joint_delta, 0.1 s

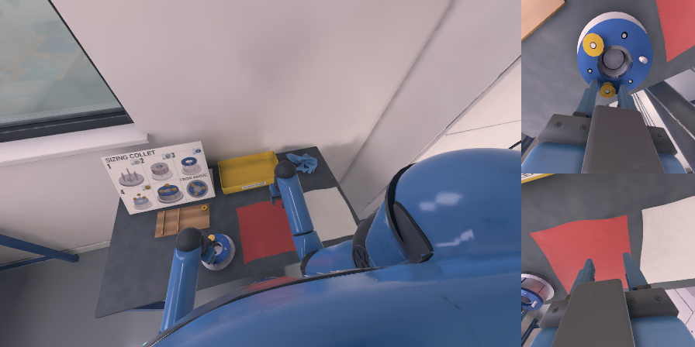R joints 7 1 110 0 -111 2, 430 -259 117, 0 1 -100, -15 -99 -1, 54. L joints -24 -12 117 0 -104 -26, 331 102 83, 0 -1 -100, -77 -64 0, 39. Torso joints 810. Base. Camera 97 -28 876, 54 -22 -81, -38 -92 0

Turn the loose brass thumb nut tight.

L504498501504503761500 B500500500
